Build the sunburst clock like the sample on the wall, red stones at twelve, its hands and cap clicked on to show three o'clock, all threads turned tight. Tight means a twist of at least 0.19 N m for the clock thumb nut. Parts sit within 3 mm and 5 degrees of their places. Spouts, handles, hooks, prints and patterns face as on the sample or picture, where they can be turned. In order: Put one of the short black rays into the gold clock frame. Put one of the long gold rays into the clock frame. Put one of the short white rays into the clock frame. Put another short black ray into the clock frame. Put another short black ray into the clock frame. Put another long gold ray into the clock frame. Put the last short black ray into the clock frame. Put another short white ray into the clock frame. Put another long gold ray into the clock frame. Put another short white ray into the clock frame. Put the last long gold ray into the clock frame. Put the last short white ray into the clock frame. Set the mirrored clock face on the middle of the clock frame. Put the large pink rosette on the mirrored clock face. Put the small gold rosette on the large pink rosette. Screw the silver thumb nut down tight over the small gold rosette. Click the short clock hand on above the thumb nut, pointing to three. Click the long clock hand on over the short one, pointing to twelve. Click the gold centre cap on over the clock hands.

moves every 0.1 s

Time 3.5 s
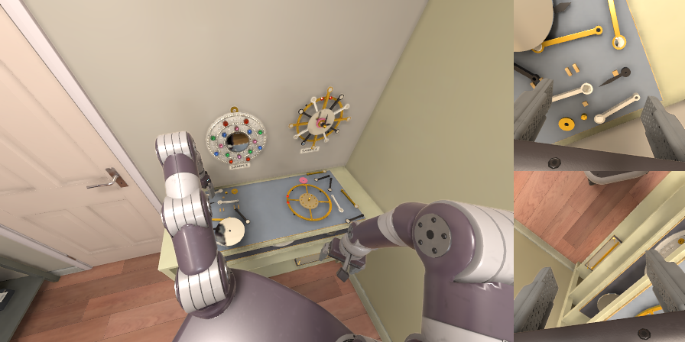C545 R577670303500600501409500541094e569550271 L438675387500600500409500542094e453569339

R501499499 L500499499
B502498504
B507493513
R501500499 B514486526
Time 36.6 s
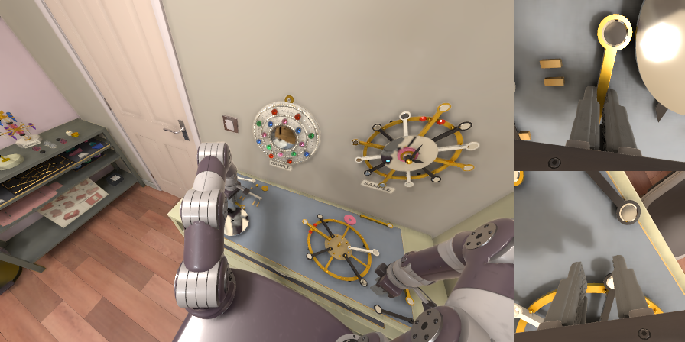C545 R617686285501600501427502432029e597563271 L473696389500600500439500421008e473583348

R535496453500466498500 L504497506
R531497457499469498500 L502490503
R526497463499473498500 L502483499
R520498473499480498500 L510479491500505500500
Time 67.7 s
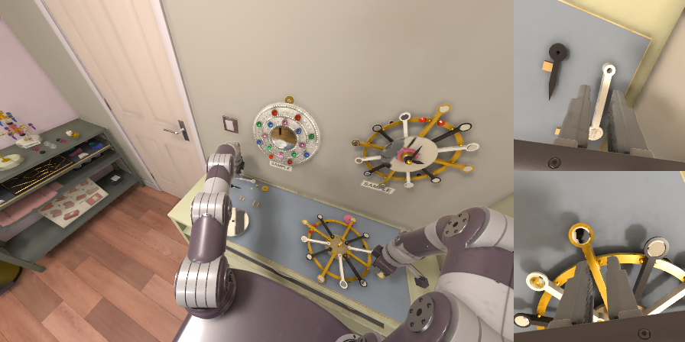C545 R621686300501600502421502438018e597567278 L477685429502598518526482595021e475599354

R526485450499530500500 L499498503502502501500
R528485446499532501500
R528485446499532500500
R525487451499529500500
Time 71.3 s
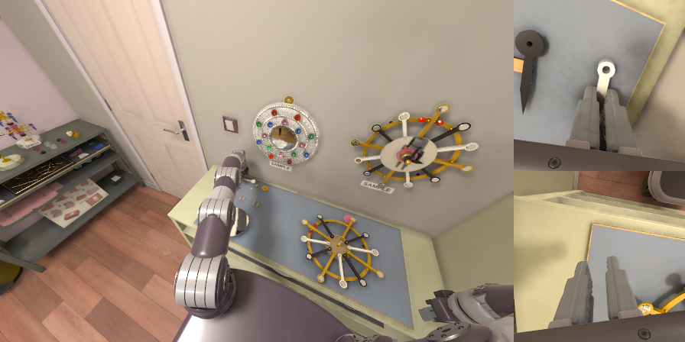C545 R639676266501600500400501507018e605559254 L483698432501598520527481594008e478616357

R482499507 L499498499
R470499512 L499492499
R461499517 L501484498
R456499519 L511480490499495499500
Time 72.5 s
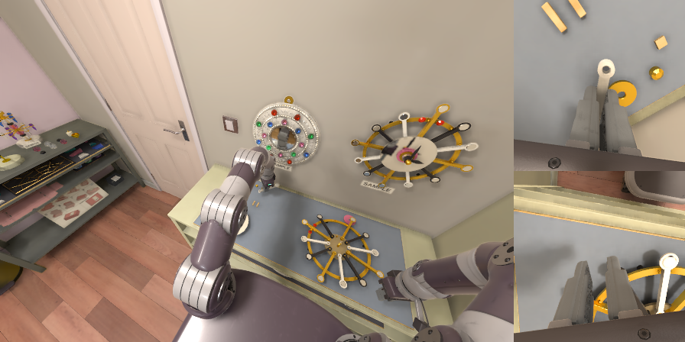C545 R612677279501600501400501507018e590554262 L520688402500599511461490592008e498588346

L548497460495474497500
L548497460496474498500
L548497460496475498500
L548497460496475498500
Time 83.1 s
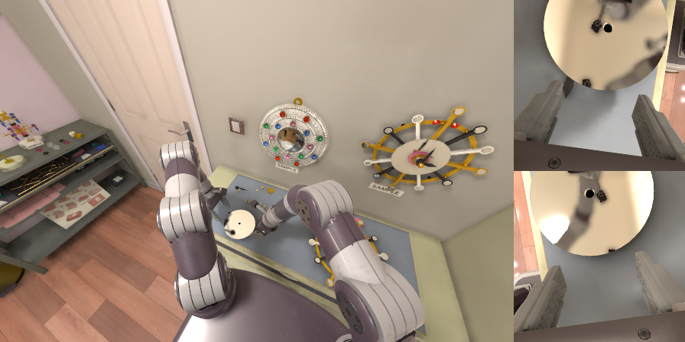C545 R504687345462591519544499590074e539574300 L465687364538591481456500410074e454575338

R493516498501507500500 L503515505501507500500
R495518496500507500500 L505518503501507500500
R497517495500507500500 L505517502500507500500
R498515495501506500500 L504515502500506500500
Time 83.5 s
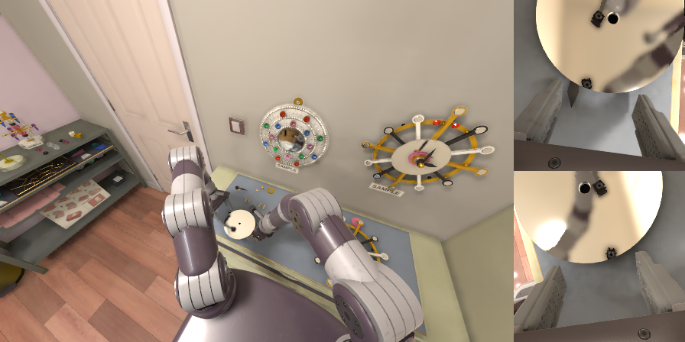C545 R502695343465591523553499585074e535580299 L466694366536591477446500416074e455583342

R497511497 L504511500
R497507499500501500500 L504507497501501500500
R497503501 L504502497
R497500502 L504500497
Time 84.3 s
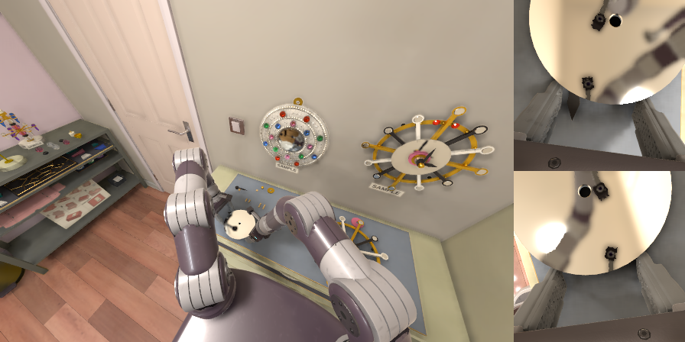C545 R499698344465591524555499584075e533584300 L469697365535591477445501417075e457585344

hold
R500494500 L501493498
R500487500 L501487497
R501479499 L502480497
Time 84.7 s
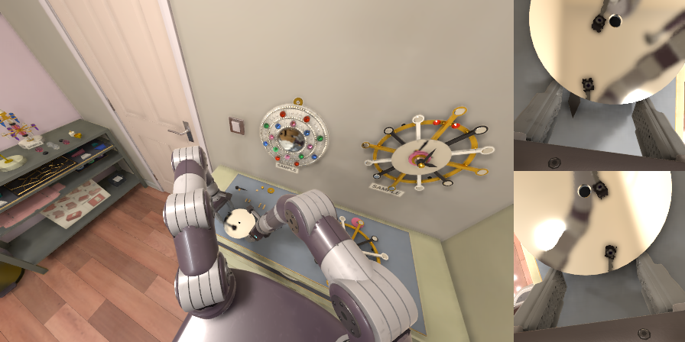C545 R500694344465591523554499584075e533582299 L469694365535591478445501417075e457583342

R505474498 L506475496500499500500
R518477496501500501500 L519477493
R533483493500499501500 L533483490499499500500
R541489490500499500500 L542489487
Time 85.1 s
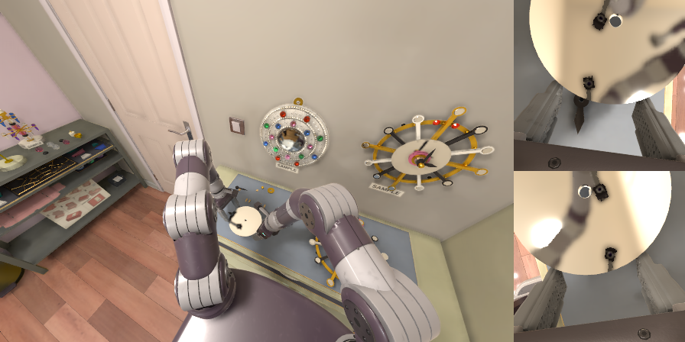C545 R512686341465591523553499585075e542572296 L481685362535591478446500416075e465573339

R544491489 L545491486
R544491489500499500500 L545492486500499499500
R544492489 L545492485
R544492489 L544491485499499499500
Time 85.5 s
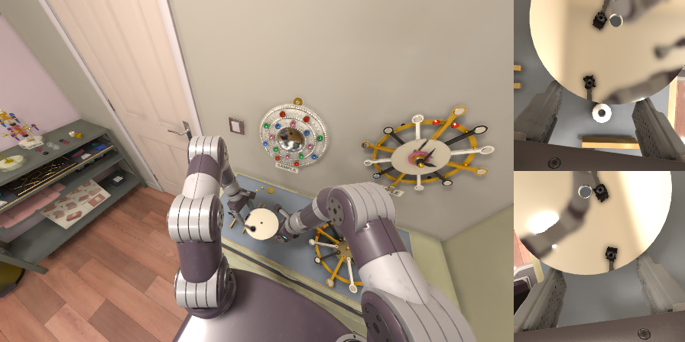C545 R529683337464591522552500586075e552568294 L497682357536591479448501415075e474570336

R545492489501500500500 L545491486
R545492489501499500500 L545491486
R545492489 L545491486500500499500
R544491489 L545492486500499499500
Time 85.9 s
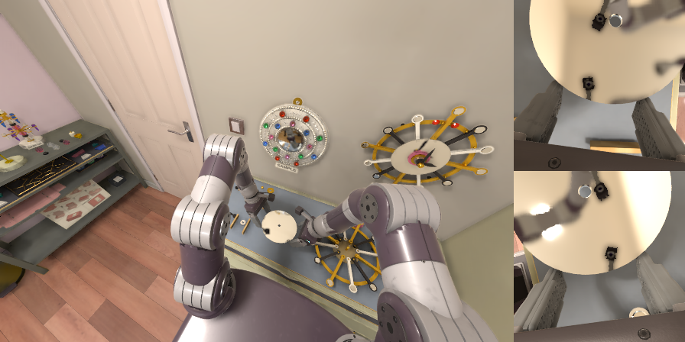C545 R548680332464590522550500586075e564564291 L516679351536591480449501414075e485566332

R544491489500500499500 L544492486
R544492490500499499500 L545491486499499499500
R544493490 L545492487
R544496490501500500500 L545495487
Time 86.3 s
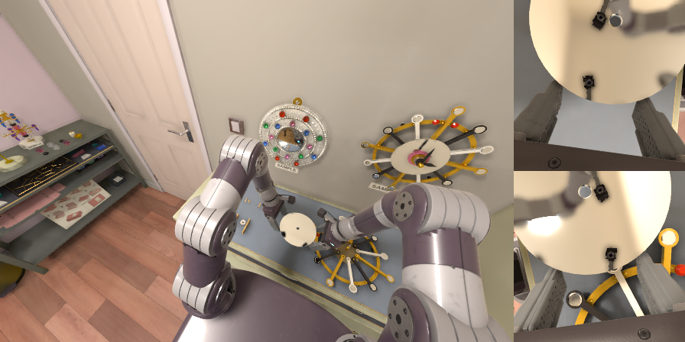C545 R568676328464591521549499587075e577561287 L535676346536591480451501413075e496564327

R545498489501500500500 L546497486499500499500
R545499489500500500500 L546499486499499499500
R545499490500500499500 L545499487
R544500490500500499500 L545499487500500499500
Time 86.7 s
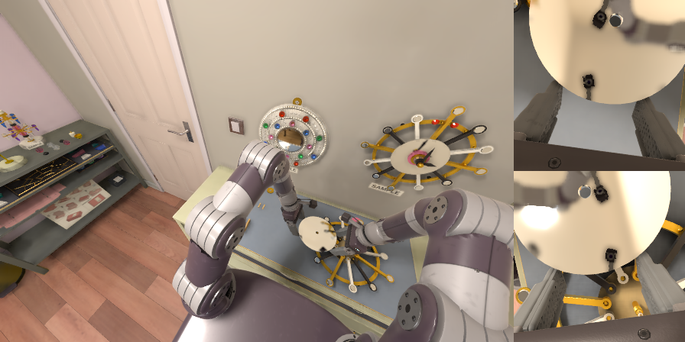C545 R587676323463591520547499588075e589562284 L554676341537591481452500412075e507566323

R544499489 L545498487500500499500
R544499489501500500500 L545499487
R544500490 L545499487499500499500
R543500490500500499500 L544499488
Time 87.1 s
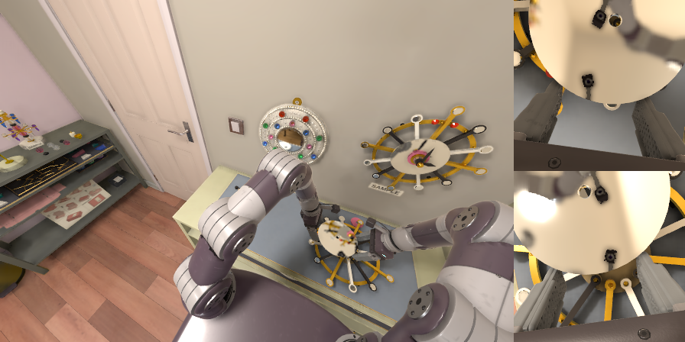C545 R607676318463591520546499589075e600565280 L573676335537591481454500411075e518569319

R541500490500500499500 L542499488500500499500
R532504493 L533504490
R522510495500500500500 L523509493500500498500
R511512498 L512512496
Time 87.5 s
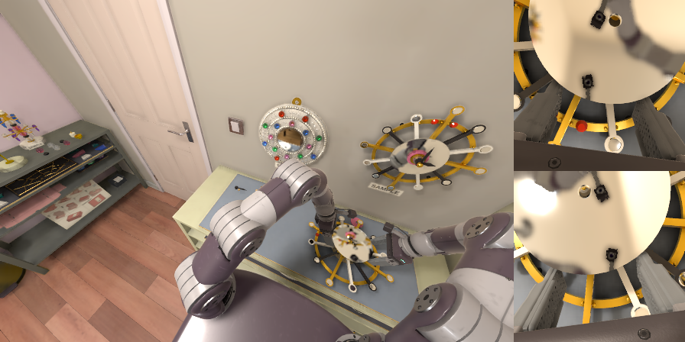C545 R620680315462591519545500589075e608570278 L586679332537591481455500411075e526574316

R502511500 L504511499500500499500
R498506500 L500506499
hold
R498499500
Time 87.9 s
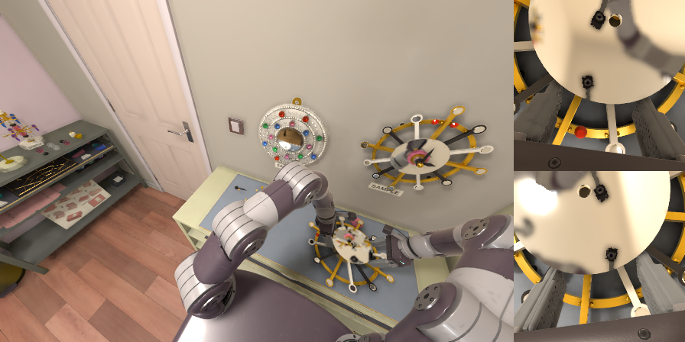C545 R620682315463591519545499589075e610573278 L586681331538591481455500411075e527576316

L500499500
R498500501
R498503501 L500503501
R498506501 L501507500
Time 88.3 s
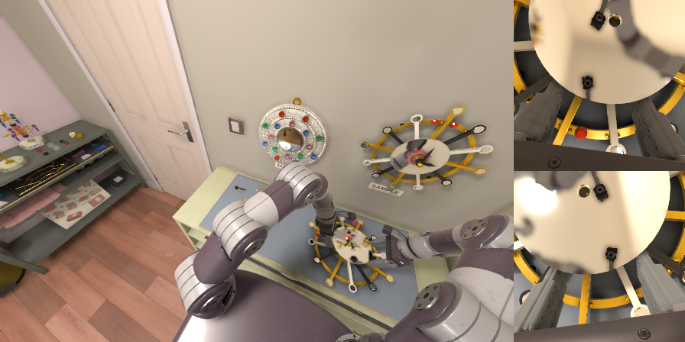C545 R621683315463591519545499589075e610573278 L587683331538591481455500411075e528577316

R498510501 L501510500
R498511501 L500511500
R498510501 L500510500
R498509500 L500509500
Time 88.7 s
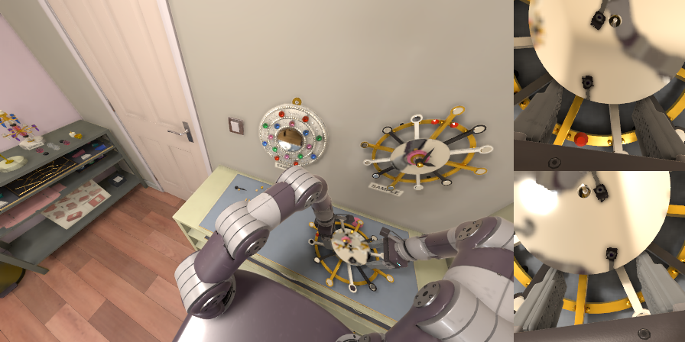C545 R621688315463591519545499589075e612577279 L587687331538591481455500411075e529581317

R497508500 L499508500
R497508500 L499508500
R498508501 L500508500
R499509500 L499509500
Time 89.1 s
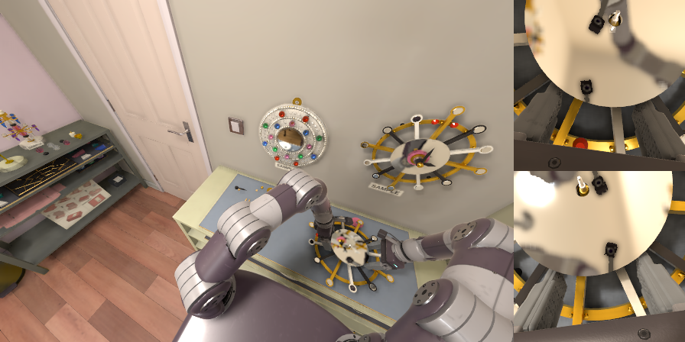C545 R621693315463591519545499589074e613581281 L587692331538591481455500411074e530585318

R499508500 L499508500
R498507499 L499506500
R498505500 L499505500
R499504500 L498505500
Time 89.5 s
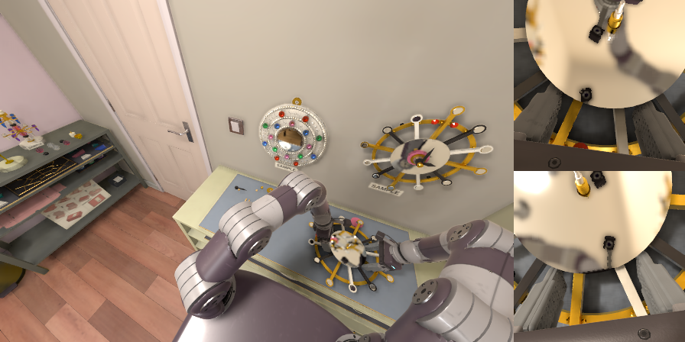C545 R620695315463591520545499589075e614583281 L587695331538591481455500411075e531587318

R499503500 L498504500
R499502499 L499502500
R501500498 L497500500
R503499497 L495499501
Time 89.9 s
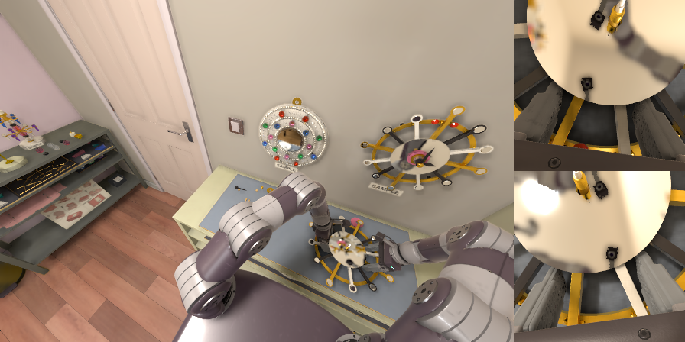C545 R621697315463591520545499589074e614584281 L586696332538591481455500411074e531588319

R504497497 L493497502
R505494497 L493494503
R505487497 L493488503
R505481497500499499500 L493482503
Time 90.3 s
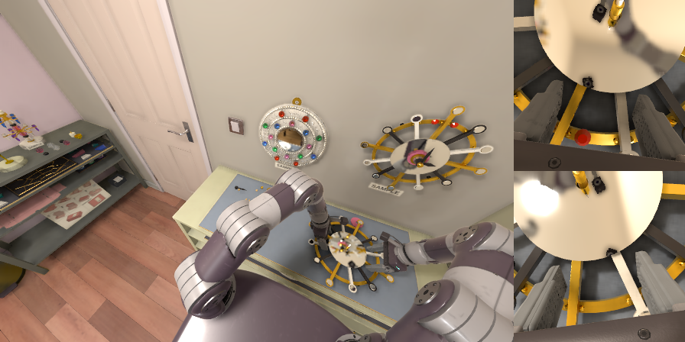C545 R623693313463591520545499589074e615583279 L584692333538591481455501411074e529585319

R503480501501497498500 L493480504501502500500
R502481510501494496500 L492482507502504500500
R504487527502484490500 L484488518505509501500
R508493544504474484500 L476493531509515502500
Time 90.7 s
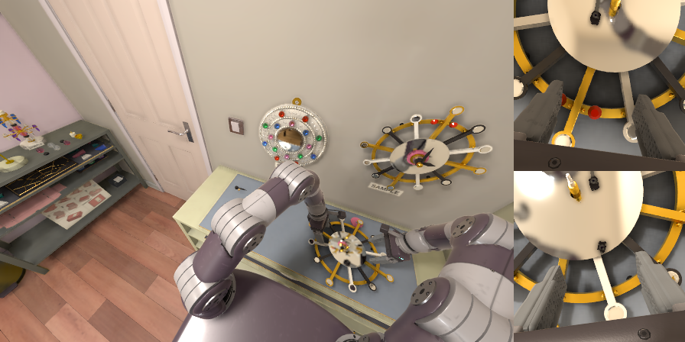C545 R626686322470594516528492596074e611578282 L579686340535592483446506416074e525579321

R509498557503466480500 L468497542511521502500
R510500562502463479497 L463498547513525503481
R510501560500463481500 L461499549513526504500
R510501554499466483500 L460500550513527504500
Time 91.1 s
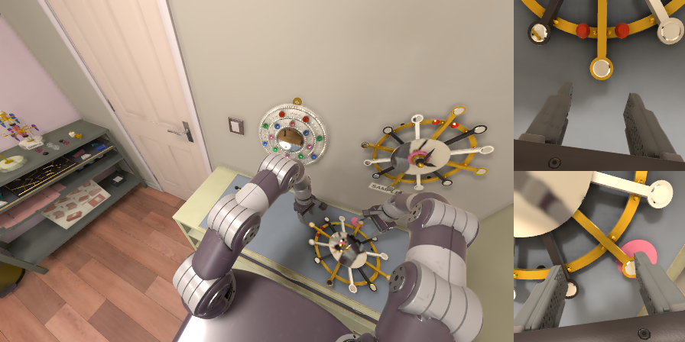C545 R631687347492599506472492596071e603586296 L564685360527596489419516443055e518579328

R508501542499474486500 L460501550513527504500
R505500528499483490500 L460502550512527505500
R502500514499491495500 L461501550511527506500
L461501550510527507500
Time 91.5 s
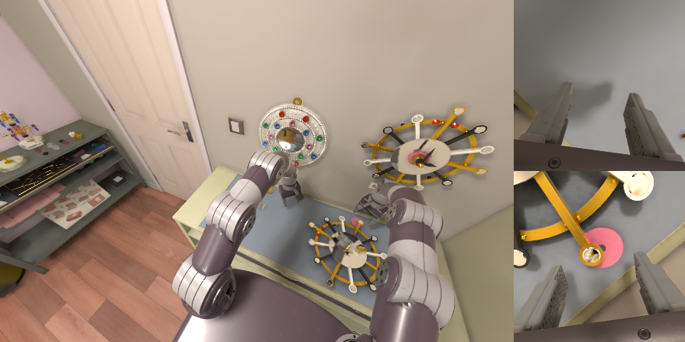C545 R633687358502600503451498587071e600596303 L547686381517599496403516483055e511583337

L461501550510528507500
L461501549509527507500
L464500545508525507500
L470500539507522507500
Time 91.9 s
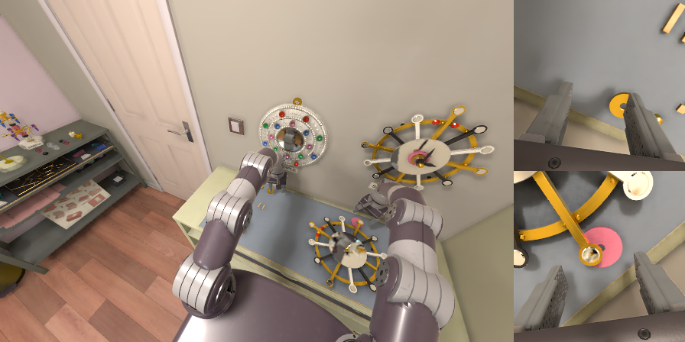C545 R633687358502600504451498587071e600596303 L530687404506600504404505526055e503594346

L477500530505516505500
L484500520503511504500
L492500509502506502500
hold
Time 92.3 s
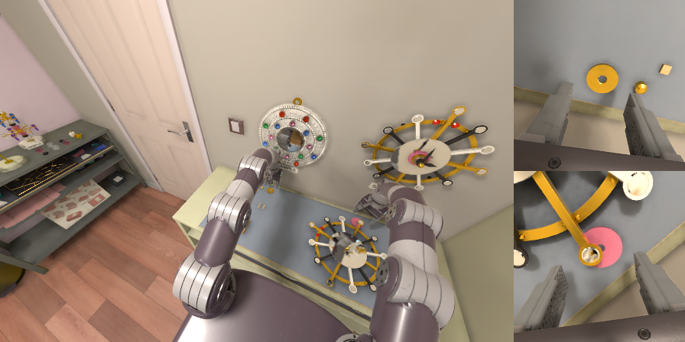C545 R633687357502600504451498587071e600596303 L526687410503600506407501536055e501597348

L499499499
hold
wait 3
R499498500
hold
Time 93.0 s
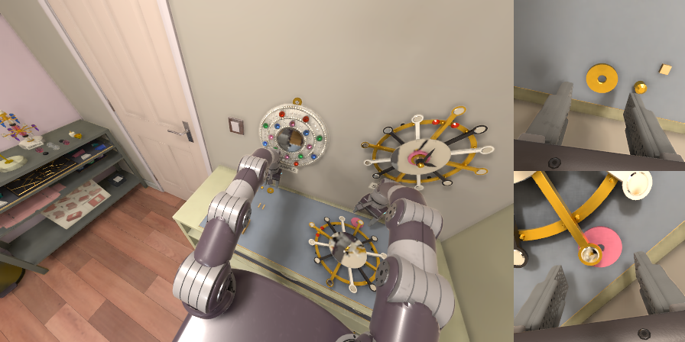C545 R633687358502600504451498587071e600596303 L526687410503600507407501536055e501597348

R499499499
hold
hold
R499502499500497500500
R498506500500494500500
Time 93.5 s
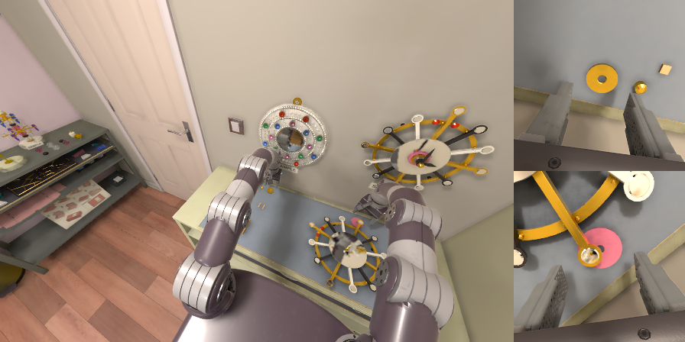C545 R633688358502600503449498586071e600597303 L526687410503600507407501536055e501597348

R498508500500492499500
R499508500500492499500
R499509500500492500500
R499510500500493500500
